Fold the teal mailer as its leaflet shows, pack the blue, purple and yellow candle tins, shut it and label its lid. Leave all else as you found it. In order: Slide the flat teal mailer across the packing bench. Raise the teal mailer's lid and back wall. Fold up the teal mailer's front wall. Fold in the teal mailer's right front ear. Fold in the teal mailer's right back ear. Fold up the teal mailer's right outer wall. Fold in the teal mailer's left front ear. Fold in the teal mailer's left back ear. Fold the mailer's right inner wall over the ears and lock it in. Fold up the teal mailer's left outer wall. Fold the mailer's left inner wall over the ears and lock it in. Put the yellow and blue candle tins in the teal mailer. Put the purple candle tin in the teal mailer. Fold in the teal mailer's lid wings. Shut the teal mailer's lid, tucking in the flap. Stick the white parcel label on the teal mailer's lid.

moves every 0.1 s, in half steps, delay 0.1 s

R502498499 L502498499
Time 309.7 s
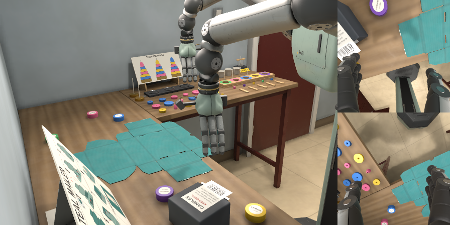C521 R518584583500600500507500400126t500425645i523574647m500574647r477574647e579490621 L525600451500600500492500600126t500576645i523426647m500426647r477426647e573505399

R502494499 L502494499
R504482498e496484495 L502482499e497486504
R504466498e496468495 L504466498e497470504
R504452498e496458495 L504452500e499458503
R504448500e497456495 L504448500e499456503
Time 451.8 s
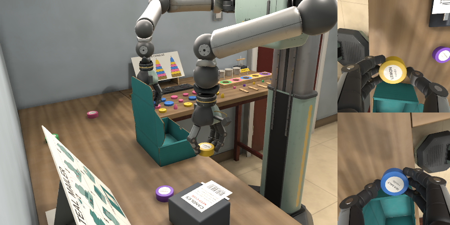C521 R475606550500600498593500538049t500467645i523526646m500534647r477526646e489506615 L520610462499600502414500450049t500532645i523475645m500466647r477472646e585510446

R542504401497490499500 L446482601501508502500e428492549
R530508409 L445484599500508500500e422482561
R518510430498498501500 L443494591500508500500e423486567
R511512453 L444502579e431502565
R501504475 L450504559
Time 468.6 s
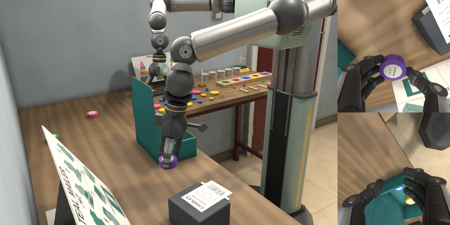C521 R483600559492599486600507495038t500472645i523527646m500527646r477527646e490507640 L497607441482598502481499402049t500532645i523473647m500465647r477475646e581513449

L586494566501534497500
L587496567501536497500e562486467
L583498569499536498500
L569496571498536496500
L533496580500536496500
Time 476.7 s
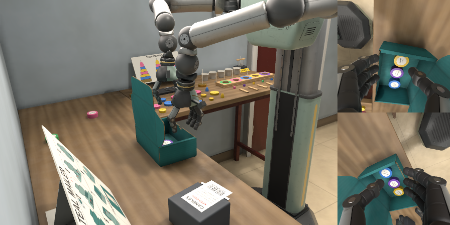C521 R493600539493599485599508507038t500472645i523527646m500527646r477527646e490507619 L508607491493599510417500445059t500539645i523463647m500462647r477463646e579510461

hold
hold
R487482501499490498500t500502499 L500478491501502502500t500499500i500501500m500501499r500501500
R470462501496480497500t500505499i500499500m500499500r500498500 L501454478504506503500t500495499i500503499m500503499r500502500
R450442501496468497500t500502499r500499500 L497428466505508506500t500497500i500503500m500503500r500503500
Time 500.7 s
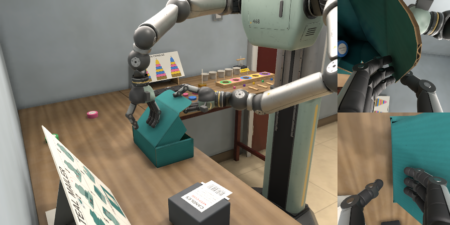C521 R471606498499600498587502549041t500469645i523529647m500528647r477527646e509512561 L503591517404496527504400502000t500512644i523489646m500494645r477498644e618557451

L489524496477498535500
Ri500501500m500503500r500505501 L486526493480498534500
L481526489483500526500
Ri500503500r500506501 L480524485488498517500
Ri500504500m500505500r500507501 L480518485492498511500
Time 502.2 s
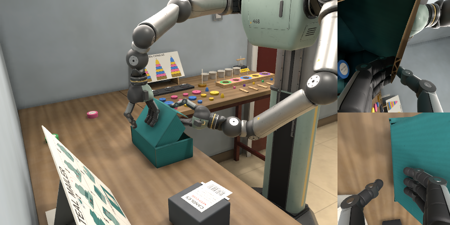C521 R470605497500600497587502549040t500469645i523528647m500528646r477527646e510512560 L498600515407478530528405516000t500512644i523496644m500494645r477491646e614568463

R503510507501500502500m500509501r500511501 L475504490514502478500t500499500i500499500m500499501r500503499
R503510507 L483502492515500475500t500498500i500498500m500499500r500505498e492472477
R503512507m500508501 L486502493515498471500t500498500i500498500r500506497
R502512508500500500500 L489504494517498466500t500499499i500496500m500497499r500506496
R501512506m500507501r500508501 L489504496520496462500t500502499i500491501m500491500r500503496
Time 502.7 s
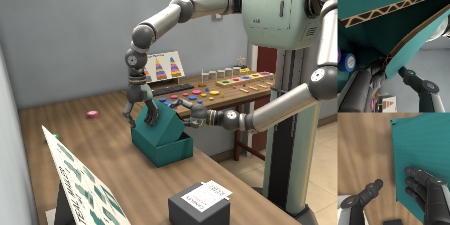C521 R469605498500600498588501548043t500469645i523530647m500531647r477531647e512513557 L496603514404497529504400502010t500520645i523494644m500492647r477483648e614561457

R499512507501500502500 L492502497520494462500t500498499i500494502r500506496
R499512507499500503500i500505500m500505501r500506500 L496504497519492460500t500500499i500491502m500490499r500500497
R499512507499500503500i500504500r500504500 L496504497518490458500t500500499i500492501m500493498r500497499
R496512506m500503500r500503500 L495504498516488459500t500503500i500490501m500492498r500491502
R494508507499500503500i500502500m500502500r500501500 L497500499513486463500t500503500m500496499
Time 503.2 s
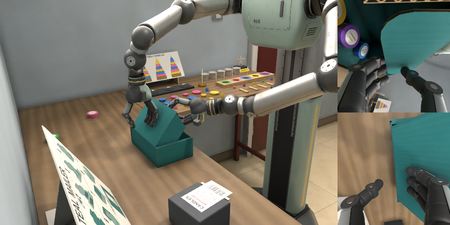C521 R468605498500600498588501547046t500469645i523532647m500533648r477534647e513514557 L496603515406521526475404487027t500523644i523482646m500478646r477484644e615556451

R496508506i500501500m500501500 L501502497513484463500t500507500i500492500m500496500r500491502
Rm500500499r500499500 L504502500512484464500t500506500m500499501
Ri500500501m500499500r500498500 L508504503506484466500t500510500i500493500m500496501r500493500
R503504505i500499500m500499500r500497500 L509506505503482468500i500497500m500497501
R505506506500502500500m500498500r500496500 L507508506503482468500t500510500i500495500m500495500r500494500e468484506
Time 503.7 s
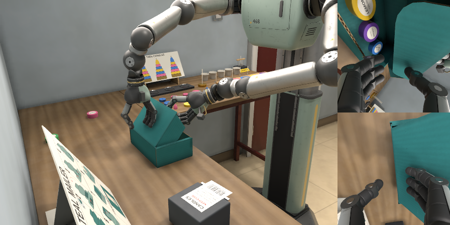C521 R467606498499600498588502547045t500469645i523531647m500532647r477533647e513514557 L498605516413547516450417474042t500532644i523472647m500472647r477473646e612550449

R506506508 L507508506502484471500e465486510
R508506507m500498500r500498499 L507510506498484477500t500510501i500494500m500494500r500494500
R508508507i500501500 L507514506493484481500r500495500
R510508506 L507518506493484486500t500507501
R510508506 L506520504492486488500
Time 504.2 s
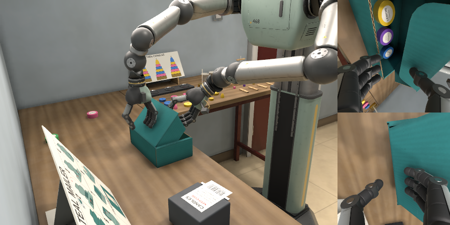C521 R468607499500600498588501547042t500469645i523529646m500529647r477529646e511514558 L501608518424564503438428468058t500541645i523466647m500466647r477466646e605549452

R510508506498500501500 L506520504491488491500t500503501
R510510506i500503501m500501500 L504522505492490493500t500502501
R510510506 L506524504491490495500t500500501
R510512506m500502500 L506522504492492497500
R510512506i500504502r500500501 L506520504495494498500t500499500
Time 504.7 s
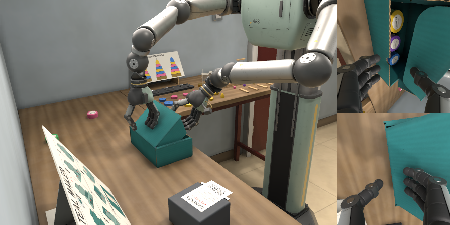C521 R470608500499600498588502547040t500469645i523527646m500527646r477529646e509514561 L503615519428568490437429467059t500542645i523465646m500465647r477465646e600553458

R510514506i500505502m500503500 L506518504496494497500
R510514506r500501501 L506516504496494497500t500499500
R510514506i500506501 L508512503
R510514506m500503501 L509508505t500501500
R510516506i500507501 L509506505
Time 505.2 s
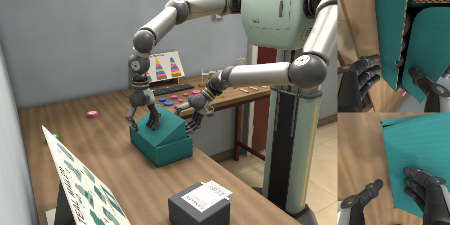C521 R471610500499600498588502547041t500469645i523527646m500528646r477528647e508514563 L505619520429569486437429467056t500538645i523465646m500465647r477465646e599554460

R510516506i500508502 L506502504
Rm500504501r500503500 L504500503t500503500
Ri500509502 L503498501
Ri500510502
Rm500505502r500503501 Lt500504500
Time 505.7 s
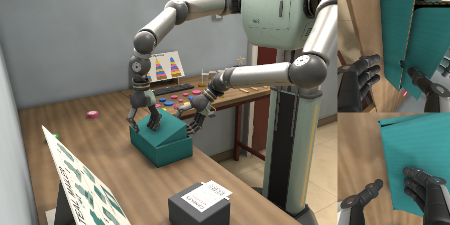C521 R472611501499600498588502547041t500469645i523526646m500528646r477528646e507514563 L507620521429569487437429467054t500537645i523465646m500465647r477465646e599554460

Ri500511502 Lt500505500
Rr500503501 L500496500
R507510506i500511502m500505502 L508488503t500506500
R507508506i500511502 L519478502t500505500
R511500508497498504500i500511502m500505501 L532470498
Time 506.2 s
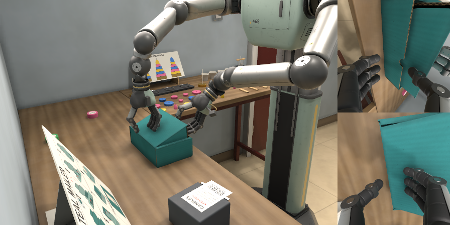C521 R472611501499600498588501547042t500469645i523529647m500529647r477530647e507515563 L509618522429569486437429467057t500539645i523465646m500465647r477465646e600555459

R514486511495498509500r500501500 L542462485t500498500i500502500m500502500r500502500
R519472517493496512500m500501500r500499500 L552458460t500495500r500503500
R528464522494496510500i500501500m500498499 L559454437498498501500i500505500m500505500r500505500
R541466527496498506500i500494499m500497499 L559456424498496501500t500495500
R549478528i500492498m500497499r500499499 L550462414497492499500t500495500i500505500m500505500r500505500
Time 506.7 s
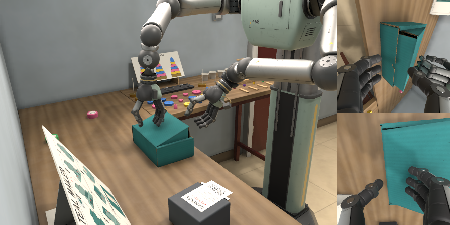C521 R478605505492599494586510549044t500469645i523536648m500531647r477530647e498509578 L522607509429569485438429467050t500537645i523469647m500469647r477469647e617552448

R542494524 L535472406492484497500t500495500i500504500m500504500r500504500
R534510520 L524478400489478496500t500495500i500504500m500504500r500504500
R525524515499500498500i500498500 L517482399488474497500t500495500m500502500
R517528512 L516484397488472497500t500499500i500501500r500500501
R513530509 L518484397488472497500t500496499i500502499m500503499r500502499
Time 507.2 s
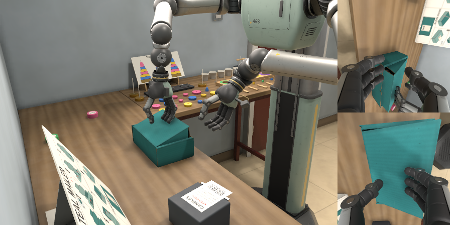C521 R486607509492599493586511549042t500469645i523529646m500529646r477529646e496509583 L529601484435569468442428462040t500531645i523473647m500473647r477473647e628555446

R511530508 L518488401488476499500t500498500i500500501m500501500r500501500
R508526507 L516498411489484501500t500497500i500501500m500502500r500502500
R505520506i500503501 L514506418493492503500t500501500i500499500m500499500r500499500
R504516505 L516514417494496505500t500499500i500501500m500499500r500501500
R504514503i500504501m500502501 L518518412494498507500i500499500r500499500
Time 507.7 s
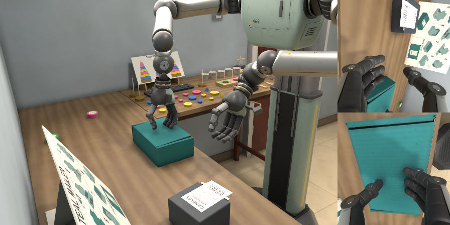C521 R487614510492599493586510549041t500469645i523527646m500528646r477529646e496514583 L533601456440565452449424460037t500529644i523474646m500474646r477474646e639541438

R504512503 L518520407494500507500
R502510504i500504501 L519520400494500507500
R501508502i500505501 L519520405494500507500
L515516420494500507500
R501508502i500506501 L508510447
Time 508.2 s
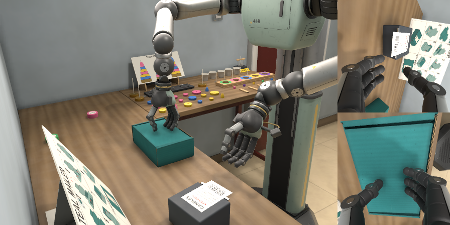C521 R488615511492599494586510549041t500469645i523527646m500528646r477529646e496515583 L538606433437559449454419463037t500528644i523473647m500474646r477474647e649531434

L502504477499502503500
Ri500507502
Rm500502501
Ri500507502
R501504502i500508502m500503501 L498504501i500501500
R501492502 L496514495
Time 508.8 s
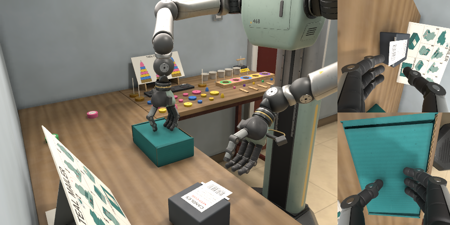C521 R488615510492600494586510549041t500469645i523527646m500528646r477529646e496515582 L538607427436557449455418464037t500528644i523473647m500474646r477474647e652530434

R497476504t500501500i500504501m500501500r500499500 L490524489t500501500i500501500
R485458505m500499500 L487534482t500497500i500502500m500502500r500502500
R465448510499502503500t500503500i500495499m500496500r500498500 L484538481t500500501i500501500m500501500r500501500
R435450517500504504500t500501500i500498499m500499500r500500501 L482530480t500497500i500502500m500502500r500503500
R419454520498504505500t500505499i500496499m500497499r500498500 L478516482t500497500i500502500m500502500
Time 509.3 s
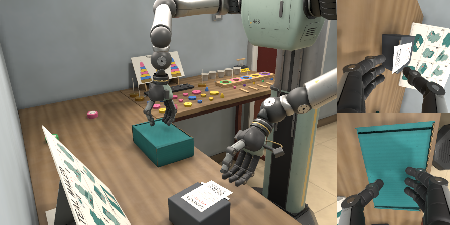C521 R482607511491599494587511549040t500471645i523530647m500528647r477528646e495509585 L535616423436557449455418464035t500527645i523475647m500475646r477475646e646534435

R425462520500504504500t500502500m500497500 L476508482t500499500i500501500m500501500r500501500
R450474515t500503500i500495500m500497500r500496500 L478504486t500497500i500503500m500503500r500503500
R477486507499502503500t500504499i500498500m500498500r500498500 L485502487i500501500m500501500r500501500
Rt500500501i500500501r500500501 L490500494t500494498i500503499m500503499r500503499
Rt500499500i500501500r500500501 Lt500499500i500502500m500502500r500502500
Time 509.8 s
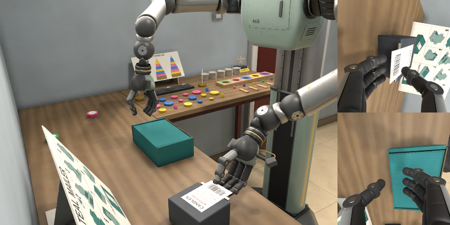C521 R468600515488599493588514546033t500475644i523526646m500525646r477525646e494506587 L529618418436557449455418464029t500524645i523478646m500478646r477478646e642536436

Rt500499500i500498500r500499500 L500496500t500498500i500501500m500501500r500501500
Lt500493498i500503499m500503499r500503499
Lt500499500i500501500m500501500r500501500
Lt500498500i500502500m500502500r500502500
Lt500503502i500499501m500498501r500499501
R501500502 Li500500501m500500501
Lt500502501r500500501
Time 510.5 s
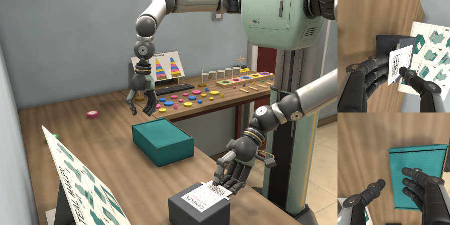C521 R468600514487599493588514546033t500474645i523524647m500525646r477525647e494506587 L529618418436557449455418464023t500520645i523480646m500480646r477480646e642536436

hold
R499498503
hold
Lt500498500i500502500m500502500r500502500
Lt500495500i500505500m500505500r500506500
Lt500495500i500506500m500506500
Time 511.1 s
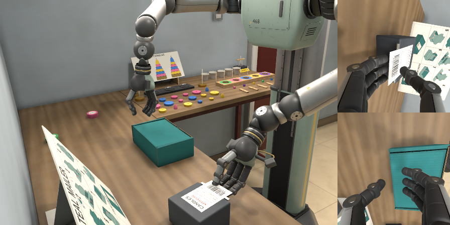C521 R468600514488599493588514546033t500474645i523524647m500525646r477525647e494506587 L529618418436557449455418464022t500521645i523481647m500481647r477481647e642536436

Lt500495500i500506500m500506500r500506500
Lt500495500i500506500m500506500r500506500
Lt500495500i500506500m500506500r500506500
Lt500495500i500506500m500506500r500507500
Lt500495500i500506500m500506500r500507500
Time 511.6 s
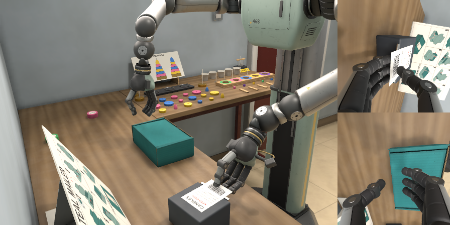C521 R468600514487599493588514546033t500474645i523524647m500525646r477525647e494506587 L529618418436557449455418464008t500514645i523489647m500489647r477489647e642536436

Lt500495500i500505500m500505500
Lt500495500r500503499
Lt500497499i500502499m500503499r500502499
Lt500494496i500503498m500505497r500504498
Lt500490494i500505497m500507496r500505497
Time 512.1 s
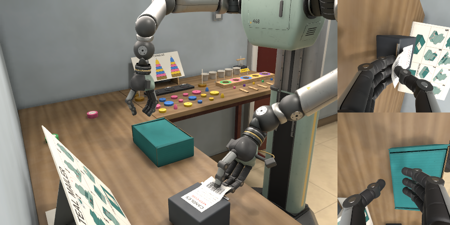C521 R468600514487599493588514546033t500474645i523524647m500525646r477525647e494506587 L529618418436557449455418464000t500510646i523496647m500493648r477497647e642536436

hold
L501492502t500491496m500508497r500503499
L501484502t500492497
L498472501t500493497m500509497
L497464499m500510496
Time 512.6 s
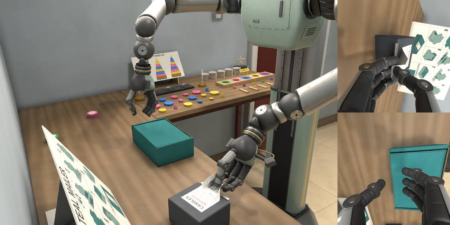C521 R468600514488599493588514546033t500474645i523524647m500525646r477525647e494506587 L528617417436557449455418464000t500507643i523500644m500493647r477501644e642535435

L495454498i500501500
L495452498
L495444498r500501500
L498440501
L506436508
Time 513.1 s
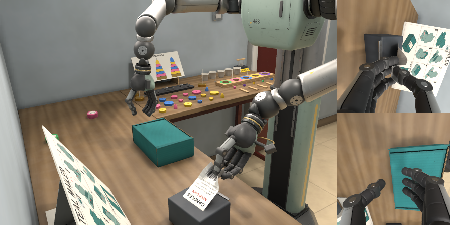C521 R468600514487599493588514546033t500474645i523524647m500525646r477525647e494506587 L527603416436557449455418464000t500506644i523500644m500493647r477502645e646529434

L516430515e519468493
L518438516t500494498i500501500
L515448513
L509470509m500511496
Lm500511495
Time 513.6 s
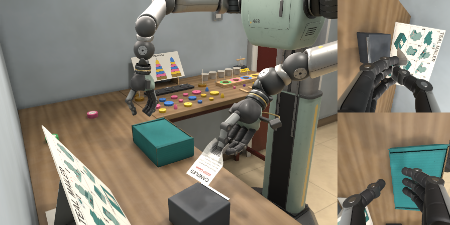C521 R468600514487599493588514546033t500474645i523524647m500525646r477525647e494506587 L531589419436557449455418464000t500506644i523501645m500493647r477502645e651524433

Lr500501500
Li500501500m500512495
Ri500499500r500499500 L500498504
R494498507t500502500m500499500 L495498522500502500500
R482498513t500500501 L486500544
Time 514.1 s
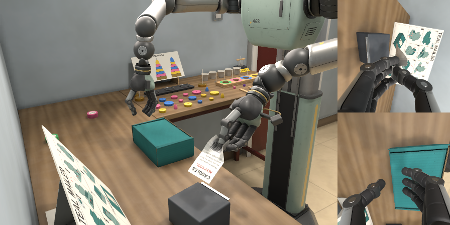C521 R468600514488599493588514546033t500474645i523524646m500525646r477524647e494506587 L531588419436557449455418464000t500506644i523501645m500493648r477503645e650523433

R475498516t500501500r500499500 L471504571499504498500
R475498516t500505498i500497499m500497499r500496499 L464506592501504497500
R483498510t500501500i500499500m500499500r500499500 L458506604501506497500
R494498505t500503500i500499500m500499500r500498500 L460504603501506497500e421524511
Rt500499501i500501501r500501501 L461506605501506497500e415528518
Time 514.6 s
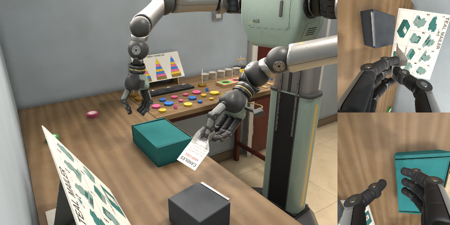C521 R462600517488599493588514546029t500477644i523522646m500523646r477522646e494506588 L523590438435559452453419465000t500506644i523502645m500493648r477503645e639528434

R504498503r500501500 L462506602501504497500e414536523
L462506602502504499500
L461504600502504499500
L460506603501506497500
L460506603501506497500
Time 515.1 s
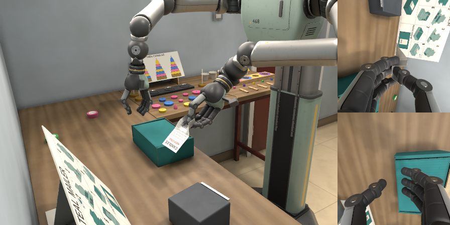C521 R462600517488599493588514546029t500476645i523523647m500523646r477523647e494506588 L512592466434560456450420467000t500506644i523502645m500493648r477503645e617538441

L463506604501506497500
L463506604501504497500m500513494
L462504602501504497500
L462504602502506499500
L462504602502506499500
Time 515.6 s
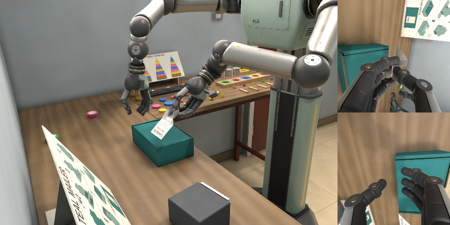C521 R462600517488599493588514546029t500476645i523523647m500523646r477523646e494506588 L500594496433563461446422468000t500506644i523502645m500493648r477503645e596556464

L463506599501506497500
L469510585
L477516564500504500500
L486524535
L494532510
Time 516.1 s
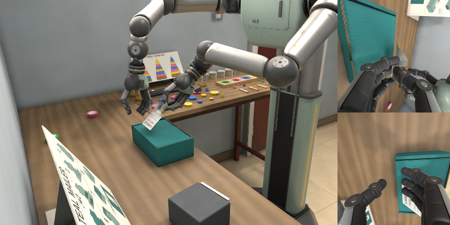C521 R462600517488599493588514546029t500476645i523523647m500523646r477523646e494506588 L491598518432564464443423470000t500506644i523502645m500493648r477503645e584555477

L504534498
L510530498
L513526505502500499500
L514524507
L515520508
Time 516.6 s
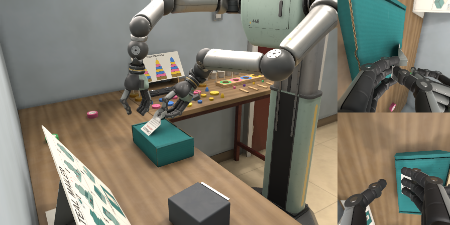C521 R462600517488599493588514546029t500476645i523523647m500523646r477523646e494506588 L492607519432564464443423470000t500506644i523502645m500493648r477503645e582552475

L511514504
L508508503
hold
hold
hold
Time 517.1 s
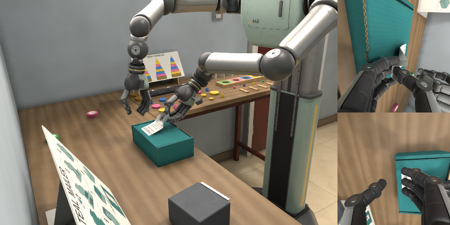C521 R462600517488599493588514546029t500476645i523523647m500523646r477523646e494506588 L493610520432564464443424470000t500506644i523502645m500493648r477503645e582552475

Lt500495498m500514493
hold
R504498498 L504498498
hold
L504496498
R504496500
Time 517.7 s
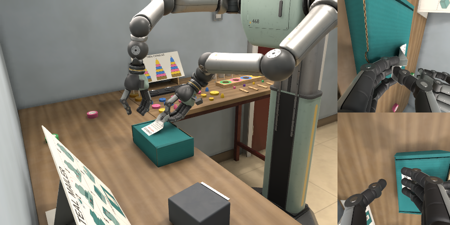C521 R462600517488599493588514546029t500476645i523523647m500523646r477523646e494506588 L494610520432564464443424470000t500507644i523502645m500494647r477503645e582552475

hold
Rt500501500i500498499r500499500
R507502497
R515508491t500505499i500497499m500498500r500498500
R525514482t500502500i500498500m500499500r500498500
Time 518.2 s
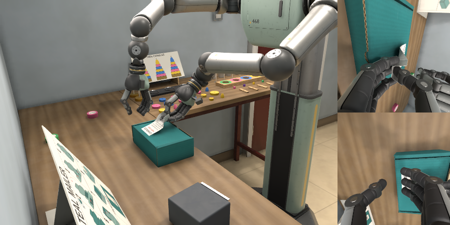C521 R463601516488599493588514546028t500477645i523522646m500523646r477522646e494506588 L494610520433565464443424470000t500507644i523502645m500494647r477503645e583552475

R531516477t500503500i500497500m500496500r500496500 L504498498500498500500
R534520473t500503500i500496500r500495500 L504500498
R534522473500498500500t500504500m500496500r500495500 L504502500
R529520477t500504500i500496500m500496500r500496500 L504504500
R526520481m500496500 L503506501
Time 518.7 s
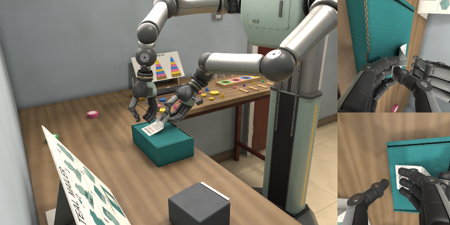C521 R471607509488599493587514547018t500482645i523517646m500518646r477516646e497510581 L494611520433565464443424469000t500507644i523502645m500494647r477503645e583552475

R522524490t500503499i500499500m500499500 L502506499
R514526498t500500501 L503504501
R507524501t500501500 L503502501
R505524502t500505498i500498499m500497499r500497499
R505520502t500500501i500499500m500498500r500499500
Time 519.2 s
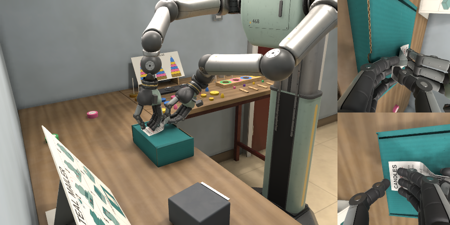C521 R474614508488599493587514547014t500485644i523515646m500516646r477514646e498514579 L494612520433565464443424469000t500507644i523502645m500494647r477503645e582552475

R504516503t500502499m500499500r500499500
R503512501t500498501i500500501m500500501r500501501
R503514501r500502501
R501514502
R500514500m500502502r500504502
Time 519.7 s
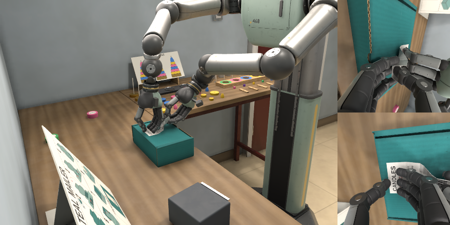C521 R474615508488599493587514547011t500485645i523514645m500513645r477512646e498516579 L494612520433564464443424469000t500507644i523502645m500494647r477503645e582551475

Ri500502502
hold
Ri500502502r500505502 L500500500
Rm500502502
Rm500503502r500505502
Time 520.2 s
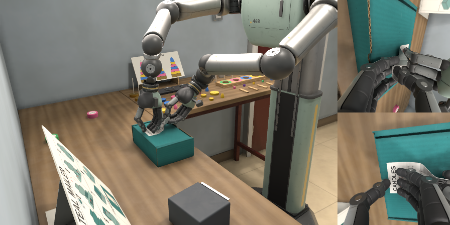C521 R474615508488599493587514546012t500484645i523514646m500514646r477513646e498516578 L494612520433564464443424469000t500507645i523502645m500494647r477503645e582551475

Ri500503502r500506502
Lt500494498m500513494
Lt500497499m500506497
Rm500503502r500506502 Lt500500499m500499500
Rr500507502 Lt500501500i500499500r500499500
Ri500504502m500504502 Lt500502500m500499500
L502498499i500498500r500498500
